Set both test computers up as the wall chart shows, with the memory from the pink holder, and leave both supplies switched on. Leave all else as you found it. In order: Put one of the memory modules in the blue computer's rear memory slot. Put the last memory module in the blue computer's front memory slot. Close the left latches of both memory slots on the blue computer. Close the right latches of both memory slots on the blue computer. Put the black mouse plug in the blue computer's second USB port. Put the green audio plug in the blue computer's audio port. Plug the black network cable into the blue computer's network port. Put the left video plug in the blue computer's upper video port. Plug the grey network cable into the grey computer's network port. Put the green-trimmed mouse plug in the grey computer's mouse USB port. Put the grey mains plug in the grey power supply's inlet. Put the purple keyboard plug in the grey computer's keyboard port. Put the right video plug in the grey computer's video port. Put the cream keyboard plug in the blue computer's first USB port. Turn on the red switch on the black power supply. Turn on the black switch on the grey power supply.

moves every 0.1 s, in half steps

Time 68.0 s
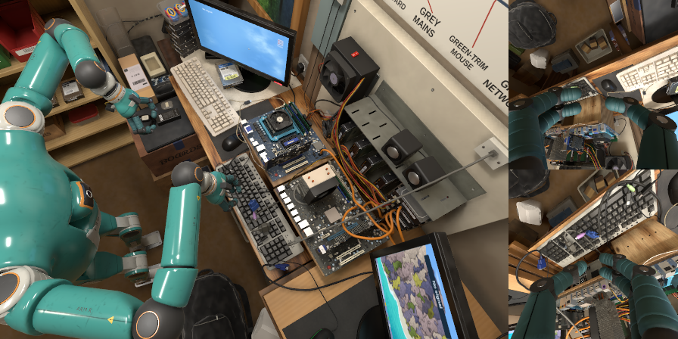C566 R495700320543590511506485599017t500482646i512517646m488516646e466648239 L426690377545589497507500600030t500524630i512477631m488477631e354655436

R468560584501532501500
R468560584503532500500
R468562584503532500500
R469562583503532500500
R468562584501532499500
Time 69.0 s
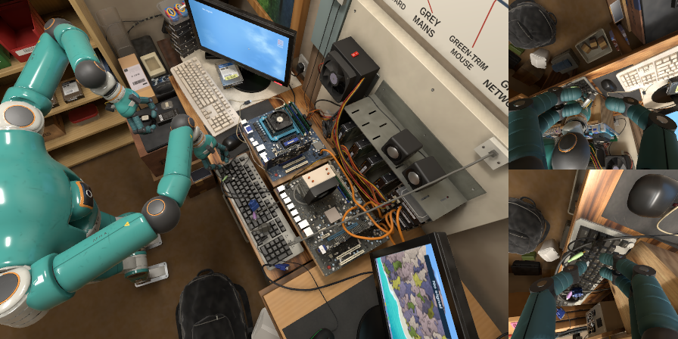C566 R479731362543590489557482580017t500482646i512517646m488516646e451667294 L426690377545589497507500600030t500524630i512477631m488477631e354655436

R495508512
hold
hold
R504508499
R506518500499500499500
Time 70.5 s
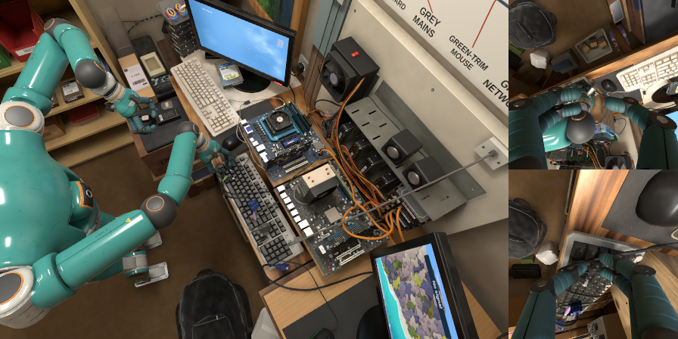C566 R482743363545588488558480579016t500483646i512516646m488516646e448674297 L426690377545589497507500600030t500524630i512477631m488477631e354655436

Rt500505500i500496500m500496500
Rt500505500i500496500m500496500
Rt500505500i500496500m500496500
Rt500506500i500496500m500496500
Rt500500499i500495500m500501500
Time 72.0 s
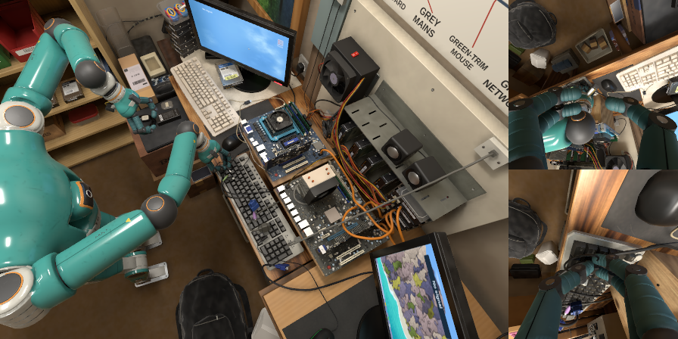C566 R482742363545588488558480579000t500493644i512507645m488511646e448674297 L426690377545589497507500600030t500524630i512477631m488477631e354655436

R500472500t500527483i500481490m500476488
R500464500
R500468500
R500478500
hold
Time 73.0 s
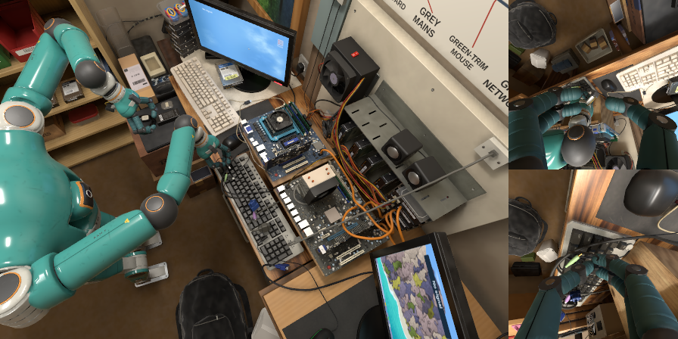C566 R482734363545588488558480579000t500493645i512507645m488511646e449670296 L426690377545589497507500600030t500524630i512477631m488477631e354655436

hold
R494496502505496503500
R488492505514492504500
R481486509525488507500e535488455
R474480513533482511500
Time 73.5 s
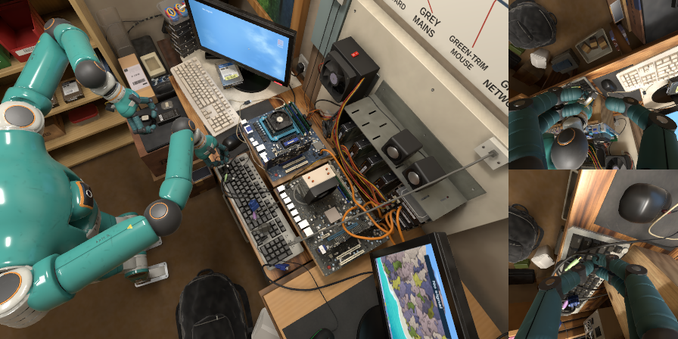C566 R479732364543590500555474580000t500493645i512507645m488511646e454668290 L426690377545589497507500600030t500524630i512477631m488477631e354655436

R471472518542478511500t500531479i500478488m500473486
R472468522549476510500t500529481i500479489m500474487
R479466521553474506500t500532477i500476487m500472485
R487462519556476503500t500535473i500474484m500469482
R500460516557478501500t500537471i500472483m500467480
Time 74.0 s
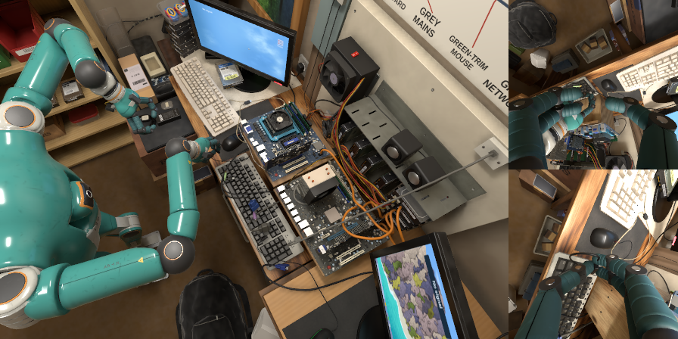C566 R473723371532581550540441570000t500493644i512506645m488511647e463673268 L426690377545589497507500600030t500524630i512477631m488477631e354655436

R511458512557480495500
R520458504556482491500
R529458496556484488500
R540458488559486485500
R548462482558490481500
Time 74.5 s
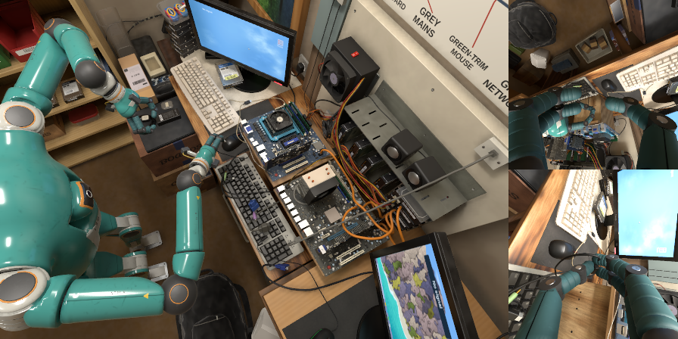C566 R479710372526540588523409534000t500494644i512506645m488510646e463687246 L426690377545589497507500600030t500524630i512477631m488477631e354655436

R557470471557492479500
R562476464555494478500
R565486459553496475500
R562494459547498475500
R553500464537500481500
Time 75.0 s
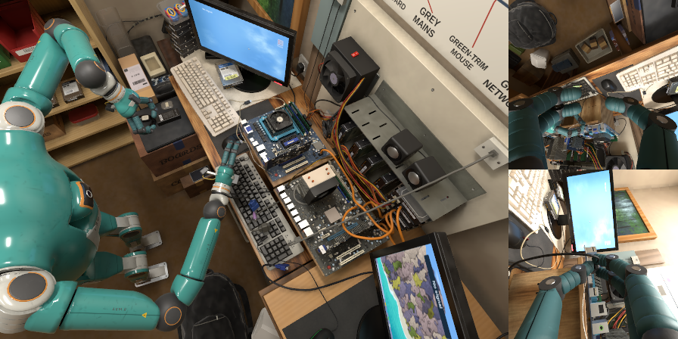C566 R496703362523488597500401488000t500494644i512506645m488510646e453708237 L426690377545589497507500600030t500524630i512477631m488477631e354655436

R538504474526502487500t500535474i500474484m500469482
R521504487515502492500t500530479i500478488m500473486
Rt500527483i500481490m500476488
hold
R500500500
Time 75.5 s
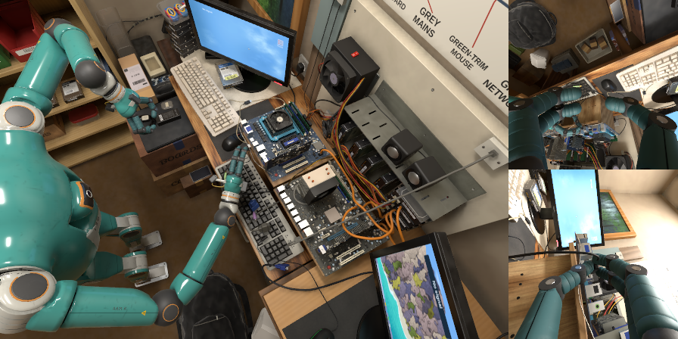C566 R501704359523475594493403476000t500493645i512507645m488511647e450713239 L426690377545589497507500600030t500524630i512477631m488477631e354655436

hold
R504500502
R510500505
R511500506
R510500505
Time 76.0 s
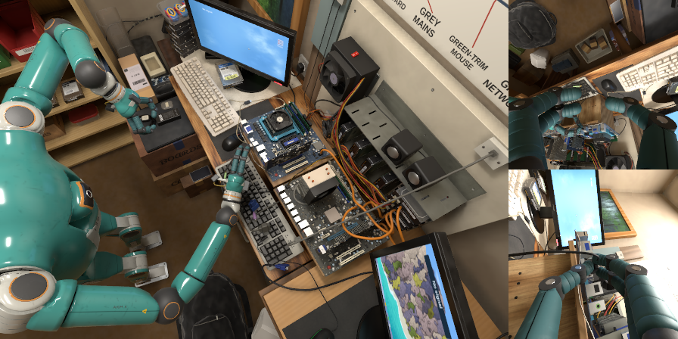C566 R503704359523475594494403476000t500493645i512507645m488511647e451712241 L426690377545589497507500600030t500524630i512477631m488477631e354655436

R510500505
R508498506
R509500508
R511502506
R510500505
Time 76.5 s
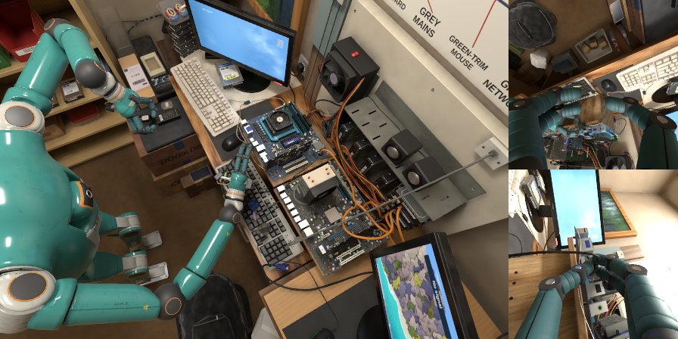C566 R505703361522475594493403476000t500493645i512507645m488511647e452710243 L426690377545589497507500600030t500524630i512477631m488477631e354655436

R512500505t500529481i500479489m500474487
R517502507t500532476i500476486m500472484
R521502508t500535473i500473484m500469482
R525502510t500536471i500472483m500468480
R529502512t500536472
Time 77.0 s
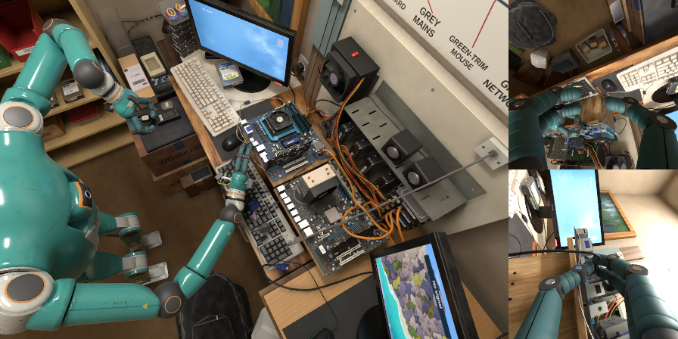C566 R505703361521474594493403475000t500494644i512507644m488511646e452709244 L425690377545589497507500600030t500524630i512477631m488477631e354655436

R533502513m500467481
R505504503499500501500
R506504500499502501500
R507502505
hold
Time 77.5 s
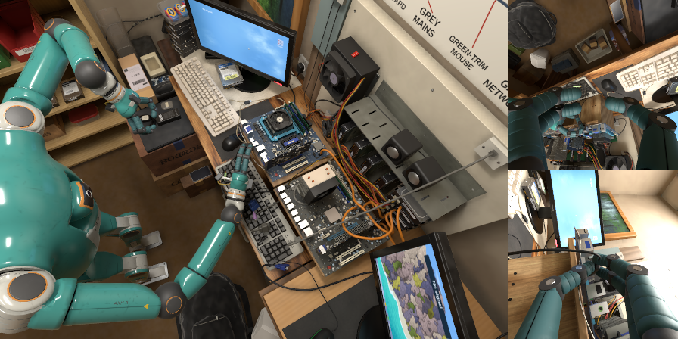C566 R505704361521474594493403475000t500494644i512507644m488511646e452710244 L426690377545589497507500600030t500524630i512477631m488477631e354655436

hold
hold
R501500499499504501500
R496500496
Rt500534475i500473485m500469482
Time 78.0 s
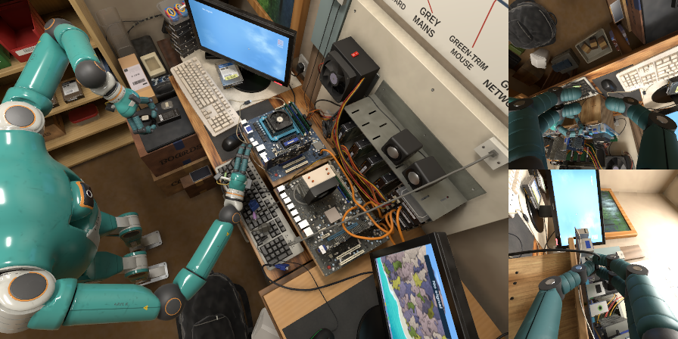C566 R504704361522475594493403476000t500494644i512507645m488511647e452711243 L426690377545589497507500600030t500524630i512477631m488477631e354655436

Rt500529480i500477488m500473485
Rt500526483i500480490m500476487
Rm500476488
R499500499
R497500497
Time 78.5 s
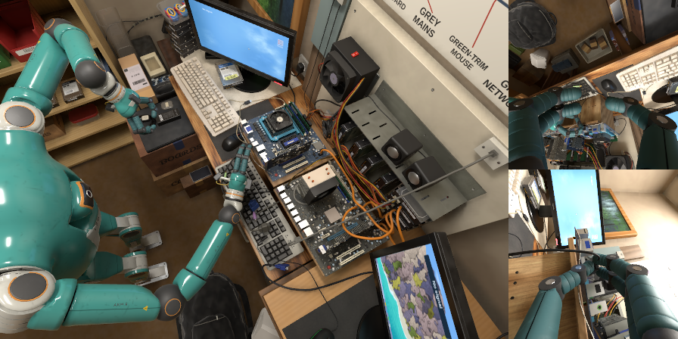C566 R504704360523475594493403476000t500494644i512507645m488511647e452711243 L426690377545589497507500600030t500524630i512477631m488477631e354655436

R495500497
R490500495
R490500495
R490500495
R492498497
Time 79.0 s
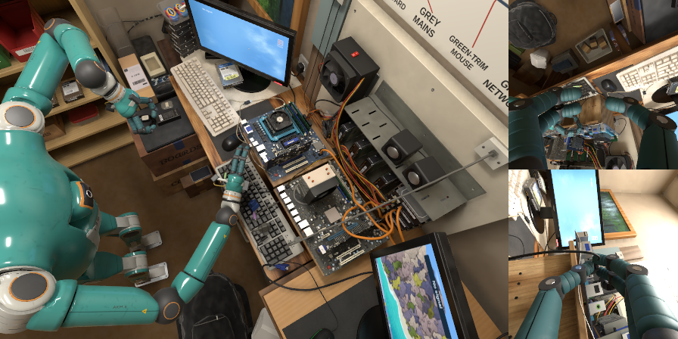C566 R502704359523475594493403476000t500494644i512507645m488511647e451712241 L426690377545589497507500600030t500524630i512477631m488477631e354655436

hold
hold
hold
R493502498499500501500
R485506498497500503500
R474518504490504509500
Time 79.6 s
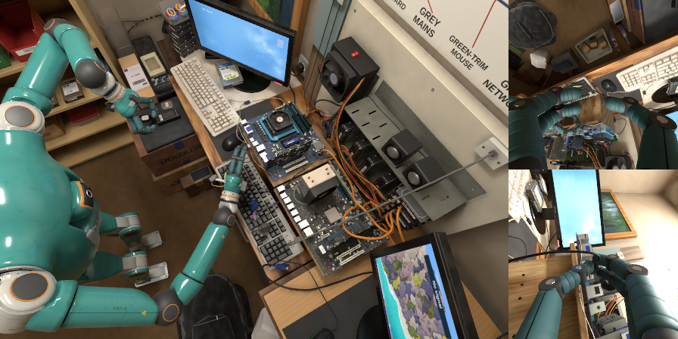C566 R500704359523476594494403477000t500494644i512507645m488511647e450713239 L426690377545589497507500600030t500524630i512477631m488477631e354655436

R468532515482508516500
R466546525473512524500
R469560535466516530500
R475566538463522533500
R482568532460528530500t500528481i500479489m500474486
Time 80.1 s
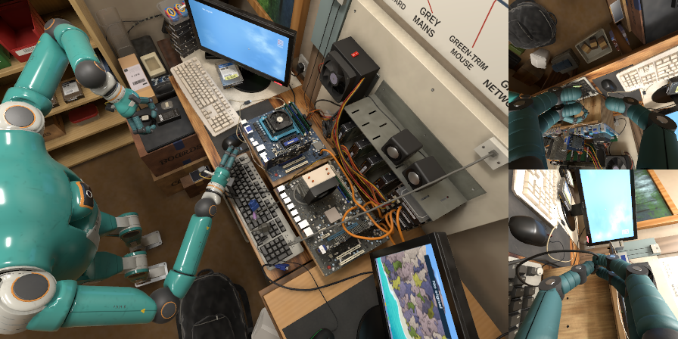C566 R492719366538508592517401502000t500494644i512507645m488511647e446718242 L426690377545589497507500600030t500524630i512477631m488477631e354655436

R486564520460532527500t500532478i500476487m500471484
R485560508462536526500t500528481i500479489m500474486e475522559
R488550492463542522500t500531478i500476487m500471484
R488540481465544518500t500534474i500473485m500469482
R489534475471540512500t500536472i500472483m500467480
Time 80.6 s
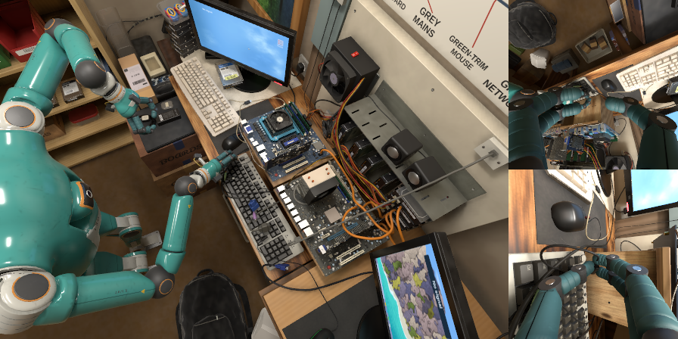C566 R489734366560548565543413524000t500494644i512507645m488511646e438724257 L426690377545589497507500600030t500524630i512477631m488477631e354655436

R493528474477534507500
R494526478486526505500t500534474i500473484m500469482
R497522487491516502500t500531478i500476487m500472485
R499518493t500526483i500480490m500476488
R500512500i500481490
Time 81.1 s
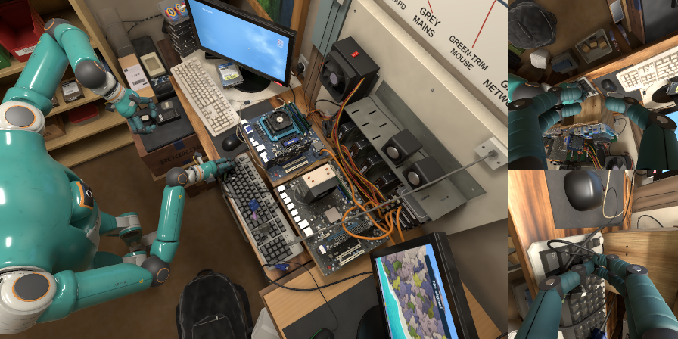C566 R487741361569557545552418525000t500494644i512507645m488511647e434726264 L426690377545589497507500600030t500524630i512477631m488477631e354655436

R500508500t500518489i500487494m500482492
Rt500502497i500499499m500495497
Rt500491501i500508502m500504500
Rt500490501i500510502m500506500
Rt500490502i500510502m500507501
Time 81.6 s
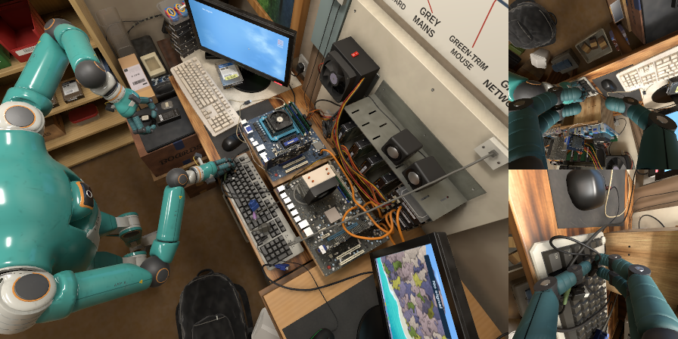C566 R487742361569557545552418525009t500487645i512512646m488513646e433726263 L426690377545589497507500600030t500524630i512477631m488477631e354655436

Rt500495501m500503501
Ri500501500m500501500
R500500500
R500498500
R497494500
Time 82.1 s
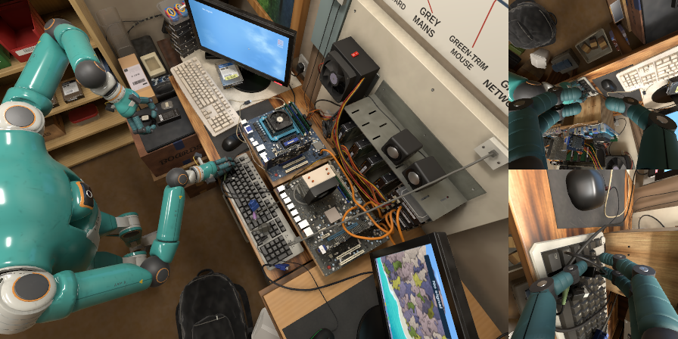C566 R487742361569557545552418525017t500483645i512517647m488516647e434726264 L426690377545589497507500600030t500524630i512477631m488477631e354655436

R494486502
R491476502
R489464496496498498500t500501500e515486502
R492454485490494498500
R501448467483488496500
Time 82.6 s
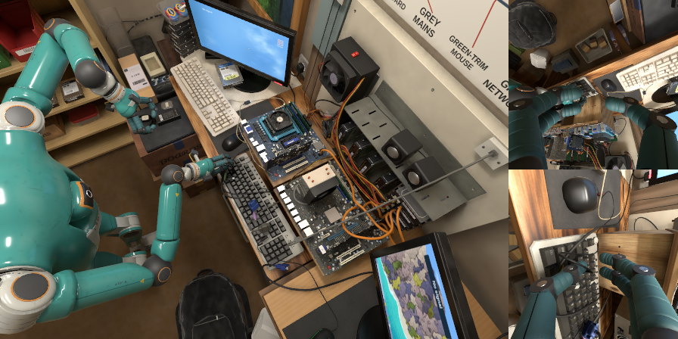C566 R485734360568558545550419529017t500483646i512517647m488516646e437724264 L426690377545589497507500600030t500524630i512477631m488477631e354655436

R510442451478484496500
R518438433472478493500
R525438422468474491500
R526440418465472494500
R529436418465470494500
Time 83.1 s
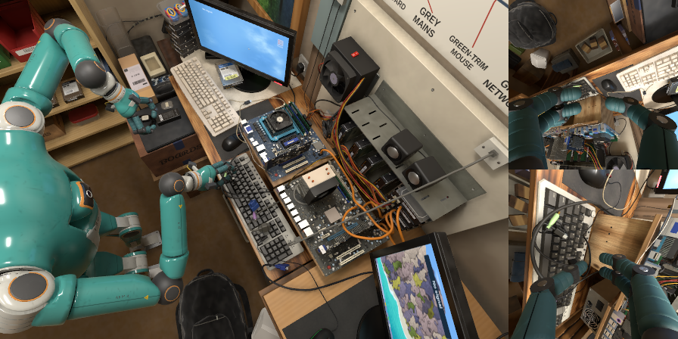C566 R490717341562566542536428559016t500483646i512517647m488516646e450713251 L426690377545589497507500600030t500524630i512477631m488477631e354655436

R528436417466470492500
R529436415466468492500
R529438418468468494500
R528438417468468494500
R528436417468468494500
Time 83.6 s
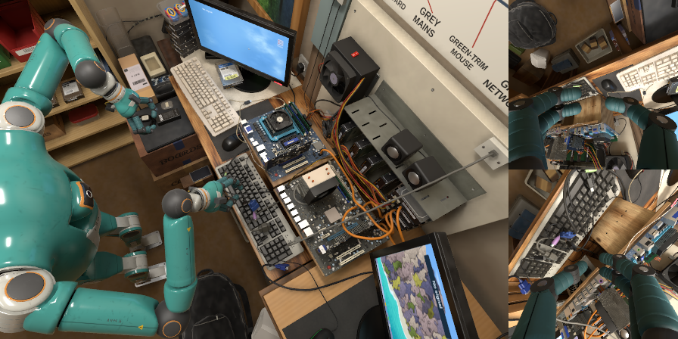C566 R497699318555574538509449586016t500483645i512517647m488516646e459695232 L426690377545589497507500600030t500524630i512477631m488477631e354655436

R529438418471466494500
R529438418471466494500
R529436415471464494500
R529436415470464497500
R528438420473464497500
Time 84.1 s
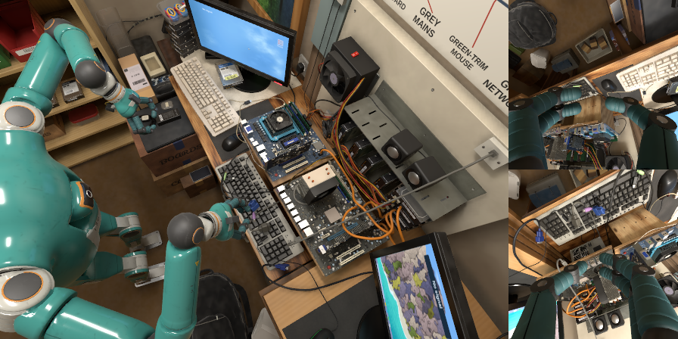C566 R505682295546582534476475594016t500483645i512517647m488516646e460677217 L426690377545589497507500600030t500524630i512477631m488477631e354655436

R526446429476468497500
R521454439479472497500
R515466457485480498500
R510480472490488498500e494472484
R505490488e495480488
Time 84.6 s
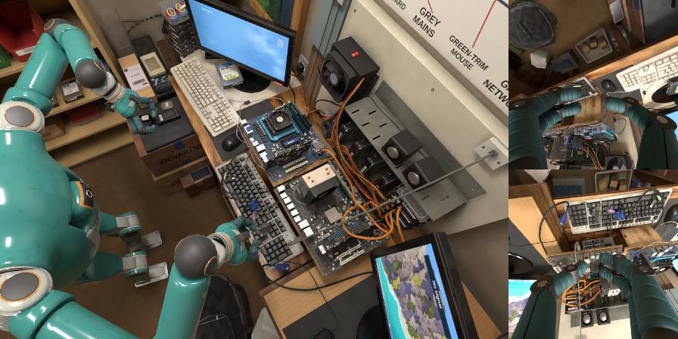C566 R510671280541586530455491589016t500483645i512517647m488516646e459666210 L426690377545589497507500600030t500524630i512477631m488477631e354655436

Re498492494
R500502500
hold
R500502500500498500500t500499500
R500510506501496501500
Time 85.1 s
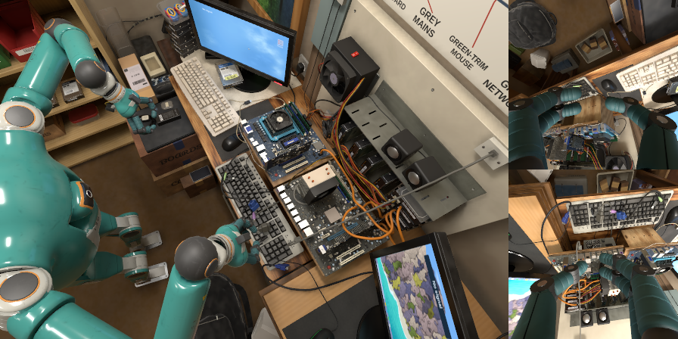C566 R510670279541586530454491588016t500483645i512517647m488516646e459665209 L426690377545589497507500600030t500524630i512477631m488477631e354655436

R499522514500496503500
R497542527500492506500
R493560538501486507500
R493576546501482510500
R493586552502480511500
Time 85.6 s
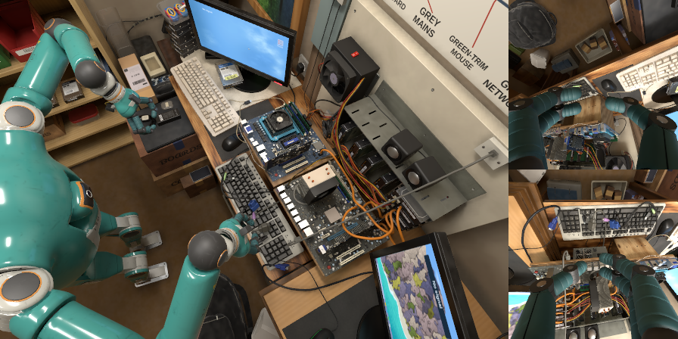C566 R508684288532588534446488583017t500482646i512517647m488516646e459672213 L426690377545589497507500600030t500524630i512477631m488477631e354655436

R492590555502480511500
R493588552502480511500
R491588553504480510500
R492590555504480510500
R494590553504480510500
